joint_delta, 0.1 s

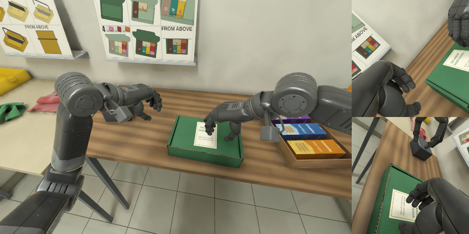R joints 102 43 -85 110 93 -54 -4, 486 -48 115, 10 5 -99, 34 94 8, 37, tips 16 21 124, 21 74 125, 4 73 125, -12 74 121, -28 75 109. L joints 51 28 -10 126 48 -96 12, 507 168 161, 28 -16 -95, -83 46 -32, 26, tips 15 -26 124, 21 -68 125, 4 -68 125, -13 -68 122, -28 -70 109. Torso joints 187. Base. Head 11 34. Camera 160 18 476, 72 15 -68, 18 -98 -3

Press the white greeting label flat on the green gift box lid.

R513610516549500531550507t499495500i500504500m500505500r500505500l500505500 L501528560488572508460506t500505500i500495500m500495500r500495500l500495500 B500500500
